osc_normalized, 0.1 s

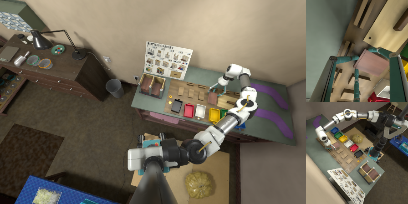R 520 -642 28, -14 7 -99, -90 40 16, 54, tips 0 0 196, 44 24 200, -44 23 200. Base. Camera 96 -17 1031, 35 -3 -94, -9 -100 0

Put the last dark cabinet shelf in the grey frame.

[0.001, 0.027, 0.058, 0.007, -0.014, 0.049, 0.56, 0.000, 0.000, 0.000, 0.000, 0.000, 0.000, 0.000, 0.000, 0.000, 0.000, 0.000, 0.000]
